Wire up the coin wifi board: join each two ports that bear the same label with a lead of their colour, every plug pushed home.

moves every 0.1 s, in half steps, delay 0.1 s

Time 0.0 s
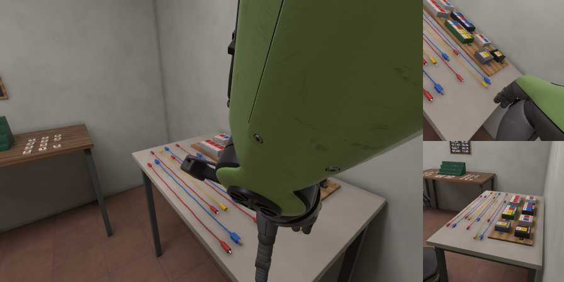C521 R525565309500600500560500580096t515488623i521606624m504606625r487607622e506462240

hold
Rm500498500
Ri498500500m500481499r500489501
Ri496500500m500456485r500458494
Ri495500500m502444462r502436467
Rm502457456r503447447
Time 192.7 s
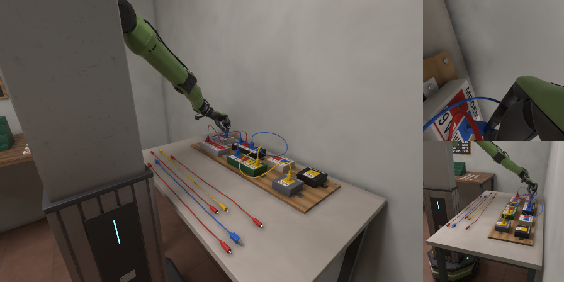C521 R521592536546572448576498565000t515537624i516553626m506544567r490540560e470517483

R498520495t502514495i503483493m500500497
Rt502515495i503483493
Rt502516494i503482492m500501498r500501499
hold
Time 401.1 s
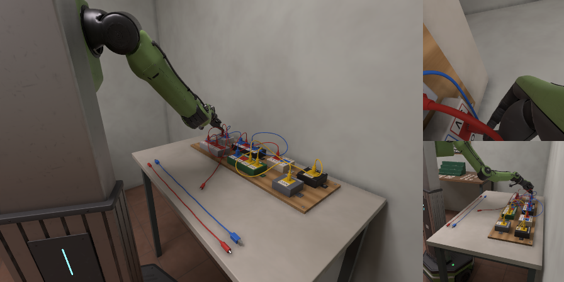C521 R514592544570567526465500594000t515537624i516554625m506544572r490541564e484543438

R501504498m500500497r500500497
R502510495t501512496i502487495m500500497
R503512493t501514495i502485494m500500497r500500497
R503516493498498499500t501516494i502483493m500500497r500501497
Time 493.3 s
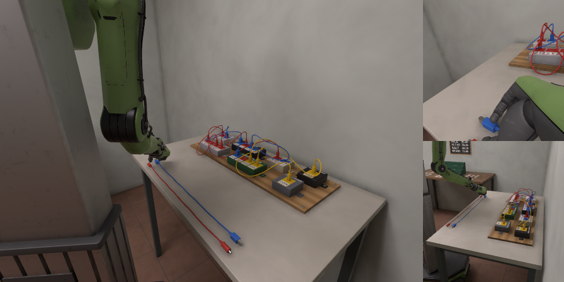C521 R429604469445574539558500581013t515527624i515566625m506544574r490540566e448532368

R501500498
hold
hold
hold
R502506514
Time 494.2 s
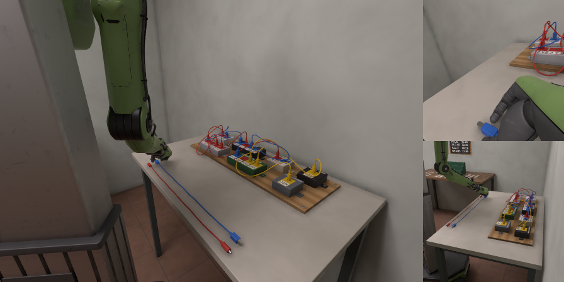C521 R430608475445574539559500581013t515527624i515566625m506544574r490540566e449533376

R502520505500500500500
R501516498
R500512500
R502508501
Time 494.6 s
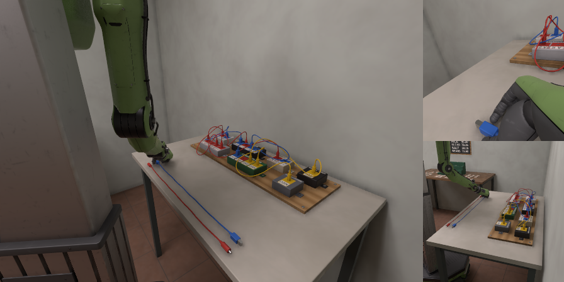C521 R430611476445574540559500581013t515527624i515566625m506544574r490540566e449533379

R500506500
hold
R500504500
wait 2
Rt499505500i500495500
hold
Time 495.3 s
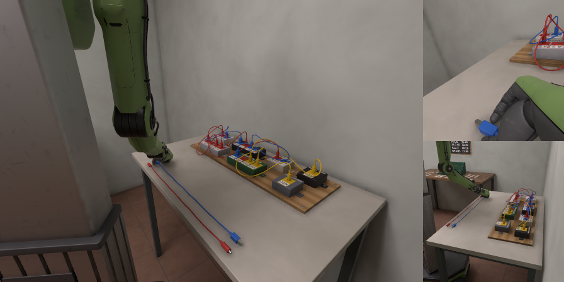C521 R430611476445574540559500581013t516527624i515566625m506544574r490540566e449533380

Rt499506500i500495500
Rt499505500i500494500
Rt499505500i501494500
Rt499502499i500497499
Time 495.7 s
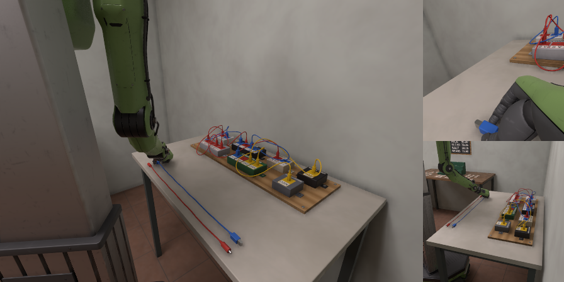C521 R431611476445574540559500581006t516532625i516562626m506544574r490540566e449533380

Rt500514495i502486495m500500498r500500499
R499504497t502527489i505474488m500500497r500500497
Rt503536482i507466481
Rt504534483m500500497r500500497
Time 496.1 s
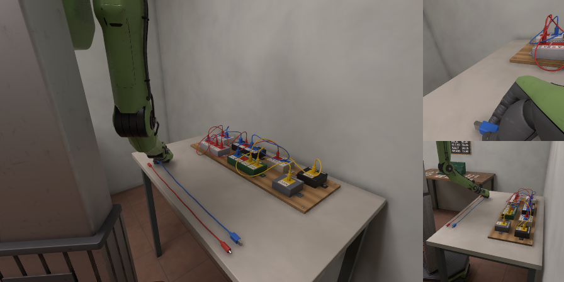C521 R431611476445574540559500581002t516535624i516560625m506544572r490540564e449533380

Ri507466482m500500497r500500497
Rm500500497
Rm500500497r500500497
hold
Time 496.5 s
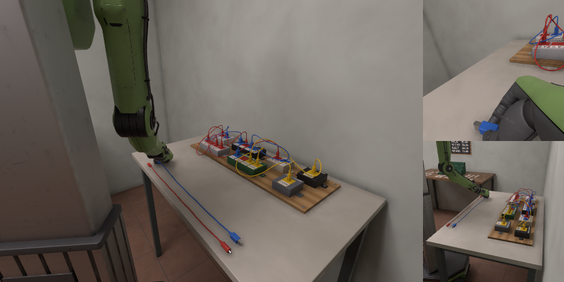C521 R431611476445574540559500581002t516535624i516560625m506544569r490540561e449533380

Rm500500497r500501497
hold
Rm500500497r500501498
hold
Rm500500497r500501499
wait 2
Rm500501499r500496501
hold
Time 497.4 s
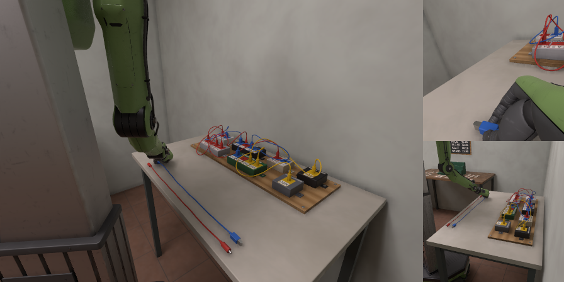C521 R431611476445574540559500581002t516535624i516560625m506544563r490542557e449533380

Rr500496502
hold
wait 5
R501494498
R501480498
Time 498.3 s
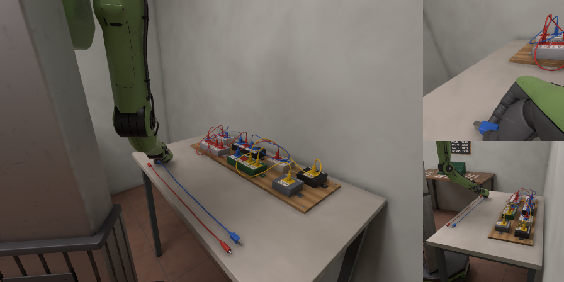C521 R431611476445574540559500581002t516535624i516560625m506545562r490537559e449533380

R503452499499498497500
R511426496499496493500
R537416486494496489500
R564422474491496485500
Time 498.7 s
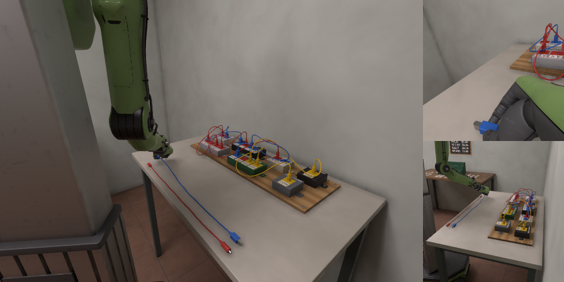C521 R432602476447576538558499582002t516536624i516560625m506545562r490537559e450532373

R584436466486498483500
R596446462485498480500
R599454461483498479500
R600460460482498477500
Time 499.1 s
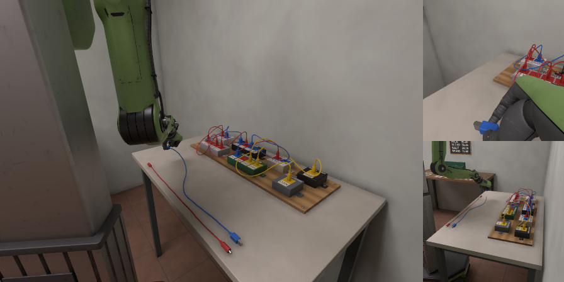C521 R451587467458586529556500583002t516536624i516560626m506545562r490537559e467530361

R600460458480500476500
R599458455479500473500
R598456454479500473500
R595454451480500471500
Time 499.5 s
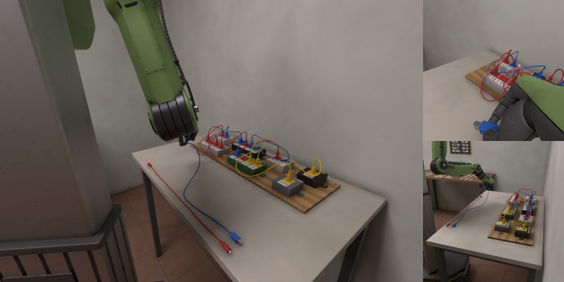C521 R470580459472595517556501583002t516536624i516560626m506545562r490537559e483525357

R591452449478502470500
R589450448479502469500
R589448450478502466500
R589448450479502464500
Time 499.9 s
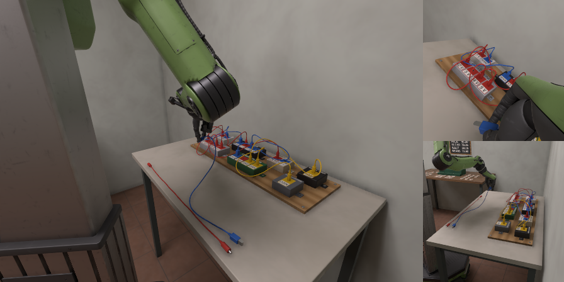C521 R490570447493600503557502582002t516536624i516560626m506545562r490537559e504512355

R587446449479502464500
R587446449478502461500
R587448449479504460500
R581452453480504462500
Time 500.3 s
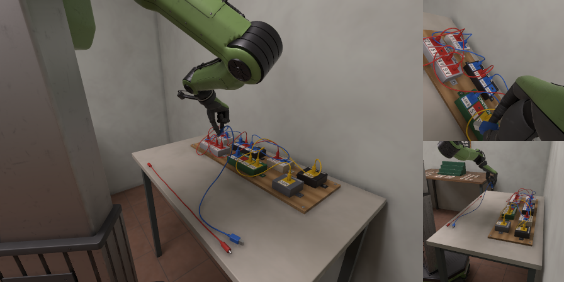C521 R510558436519597487558499582002t516536624i516560626m506545562r490537559e523493359

R549470470487504475500
R518488489493502490500
hold
hold
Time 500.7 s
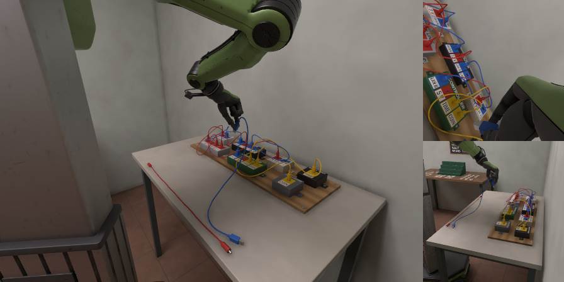C521 R522552429536590478559496581002t516536624i516560626m506545562r490537559e531480364

hold
R499500502500500500500
R499504502
R500514500e500514500
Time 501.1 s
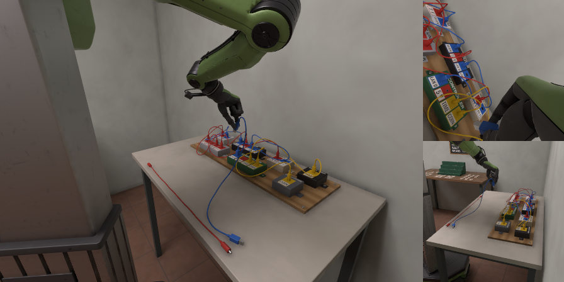C521 R522552429536590478559496581002t516536624i516560626m506545562r490537559e531481364

R498528499e502528501
R498542499e500542500
R498552499e497552497
R500560500e493560492
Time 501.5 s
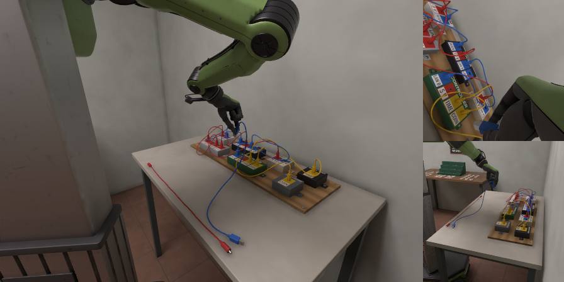C521 R522558429536590478559496581002t516536624i516560626m506545562r490537559e531489364

R498554499e495554496
R498548499e498548499
R497546501e498546499
R497548501e498548499
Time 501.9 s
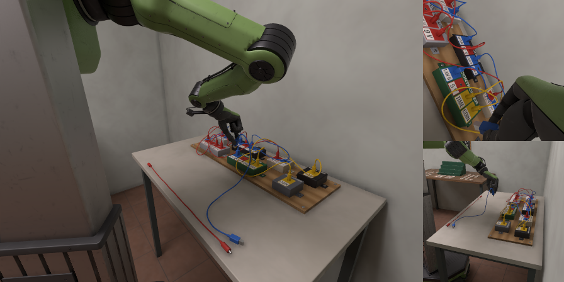C521 R522568429536591477559497580002t516536624i516560626m506545562r490537559e530497364

R498548499e498548499
R498546499e500544500
R498546499e500546500
R498544499e500544500
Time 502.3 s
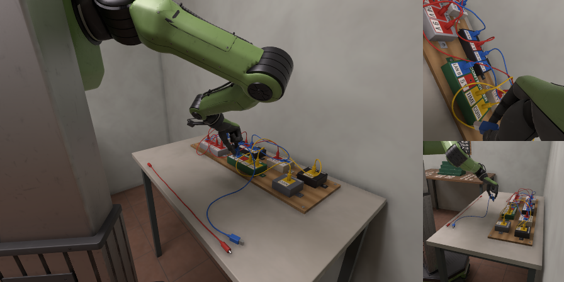C521 R522579429536591477559497580002t516536624i516560626m506545562r490537559e530507363

R498538499e503540503
R497526501e505528504
R497512501
R500502500
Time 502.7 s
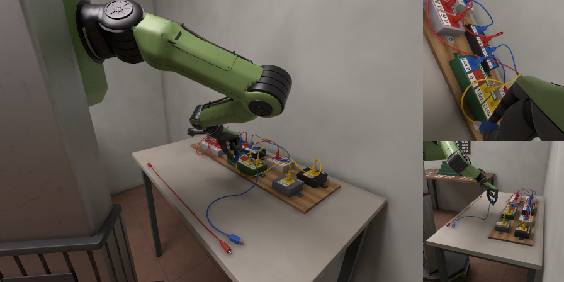C521 R522586429536590478559496581002t516536624i516560626m506545562r490537559e531515364

hold
hold
hold
B500500497
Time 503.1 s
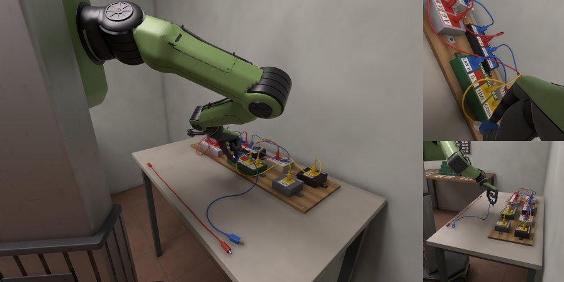C521 R522587429536590478559496581002t516536624i516560626m506545562r490537559e531516364

B500500489
B500500482
B500500485
hold
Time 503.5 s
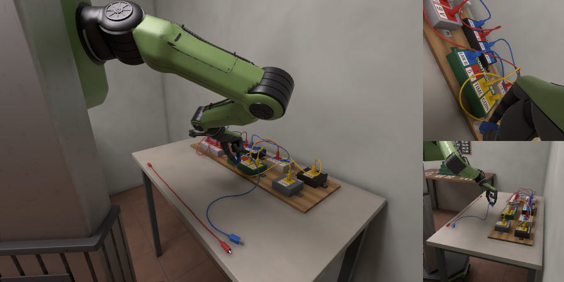C521 R524587426536590476562496579002t516536624i516560626m506545562r490537559e531516361

hold
hold
hold
hold
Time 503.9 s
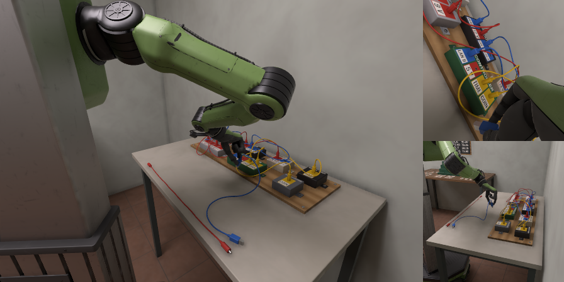C521 R524587425536590476562496578002t516536624i516560626m506545562r490537559e531516360

R502496501
R514480513498502490500
R530462525496504480500
R559454540490510474500
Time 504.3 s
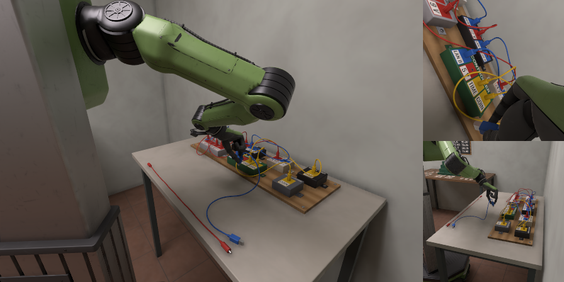C521 R527583428541588475563493578002t516536624i516560626m506545562r490537559e531516362

R584454547487516470500
R599464554487516475500
R609474556487514481500
R612482558489512486500
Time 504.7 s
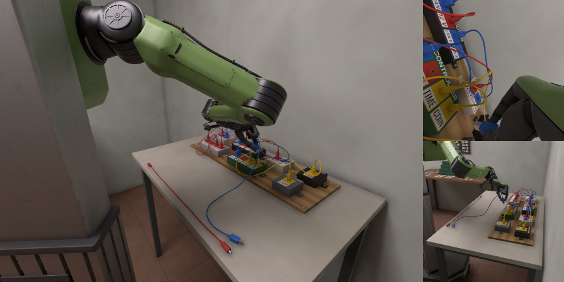C521 R547575438552576461569488571002t516536624i516560626m506545562r490537559e529523371

R614488554491510491500
R614498549490510498500
R610512543492510503500
R592538531492510512500
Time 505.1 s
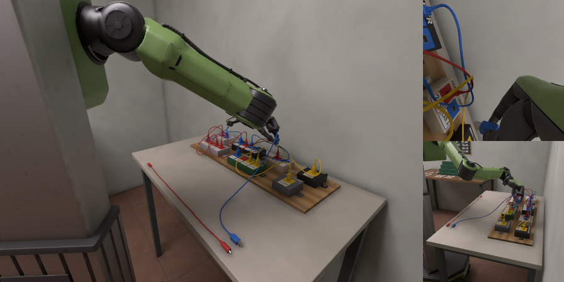C521 R568574447550572452575492566002t516536624i516560626m506545562r490537559e528527379

R570562521493508516500
R539574511494504519500
R515570505493502516500
R502544501495500511500
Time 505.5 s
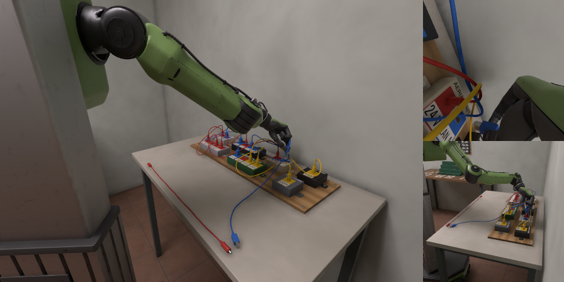C521 R580588451537575445578507562002t516536624i516560626m506545562r490537559e520535394

R500516500
hold
hold
hold
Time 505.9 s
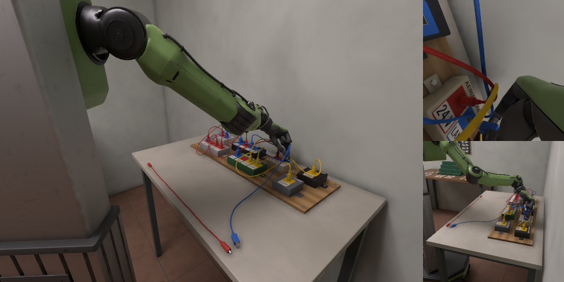C521 R580591451536575444578509562002t516536624i516560626m506545562r490537559e519536395

hold
R500502500502504501500
R500506500503508503500
R500512500
R500512500501500503500
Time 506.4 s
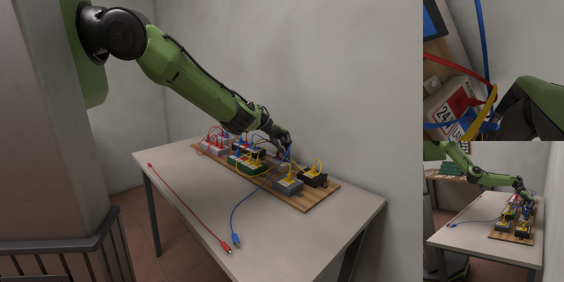C521 R580592451533576444580509559002t516536624i516560626m506545562r490537559e519536396

R500510500500496500500
R500506500500496500500
R502504505500496500500
R503502512500494500500
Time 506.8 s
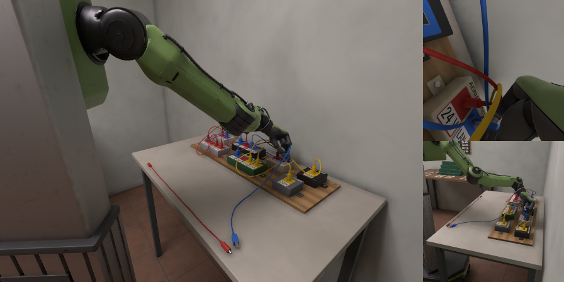C521 R580593451534576445579509561002t516536624i516560626m506545562r490537559e518536396

R503500517500492500500
R502500519502490501500
R503500517502490501500
R502502514
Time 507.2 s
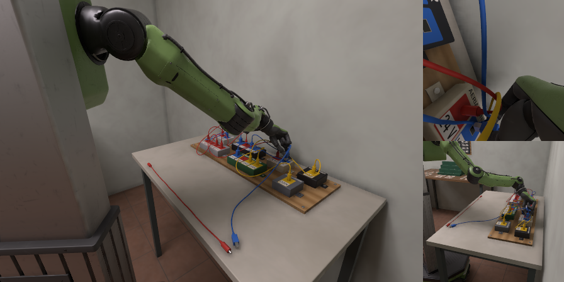C521 R581593455537577447575509566002t514536623i516560626m506545562r490537559e518536397

R499502502
R498502490498506499500
R498500481498510499500
R496498480498510499500
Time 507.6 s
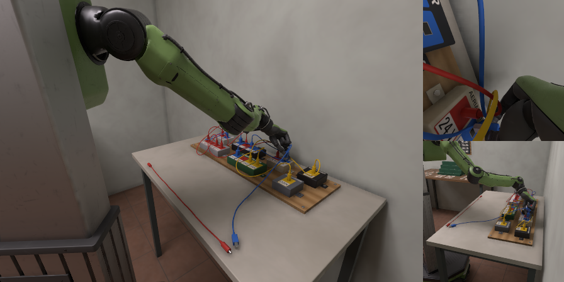C521 R581593455536577447575510565002t513536623i516560626m506545562r490537559e518536398

R497498488
R500498496500502500500
R500498500
hold
R500500500502502501500
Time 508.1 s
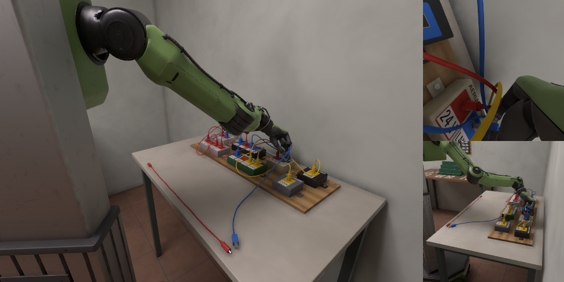C521 R581593453534576445578509562002t513536623i516560626m506545562r490537559e518536397

R500500500507506499500
R501500498512510497500
R503500499515512496500
R503500499515512496500
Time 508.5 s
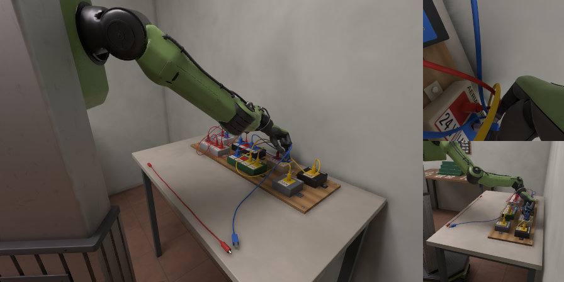C521 R581593453533579448581505558002t513536623i516560626m506545562r490537559e519536396

R500502500510506498500
R500504500
hold
R501504498
